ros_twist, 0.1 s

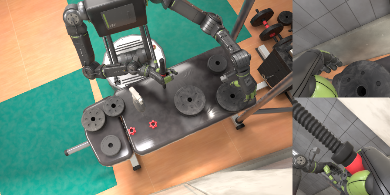R 446 206 206, 0 100 4, 99 0 13, 0, tips 12 58 113, 20 39 68, 5 37 68, -8 32 66, -18 30 64. L 613 482 120, -9 -4 -100, -92 -39 10, 86, tips 15 4 124, 21 -97 125, 4 -97 125, -12 -98 122, -28 -98 106. Base. Camera 901 38 1268, -33 -1 -95, 26 96 -10

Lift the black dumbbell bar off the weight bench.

right_twist: {linear: {x: 0.011, y: 0.008, z: 0.078}, angular: {x: -0.52, y: -0.14, z: 0.08}}
right_gripper: {position: 0.000}
right_thumb: {thumb_x: 0.000, thumb_y: 0.000, thumb_z: 0.000}
right_index: {index_x: 0.000, index_y: 0.000, index_z: 0.000}
right_middle: {middle_x: 0.000, middle_y: 0.000, middle_z: 0.000}
right_ring: {ring_x: 0.000, ring_y: 0.000, ring_z: 0.000}
right_little: {little_x: 0.000, little_y: 0.000, little_z: 0.000}
left_twist: {linear: {x: 0.000, y: 0.000, z: 0.000}, angular: {x: 0.00, y: 0.00, z: 0.00}}
left_gripper: {position: 0.086}
left_thumb: {thumb_x: 0.000, thumb_y: 0.000, thumb_z: 0.000}
left_index: {index_x: 0.000, index_y: 0.000, index_z: 0.000}
left_middle: {middle_x: 0.000, middle_y: 0.000, middle_z: 0.000}
left_ring: {ring_x: 0.000, ring_y: 0.000, ring_z: 0.000}
left_little: {little_x: 0.000, little_y: 0.000, little_z: 0.000}
cmd_vel: {linear: {x: 0.000, y: 0.000}, angular: {z: 0.00}}
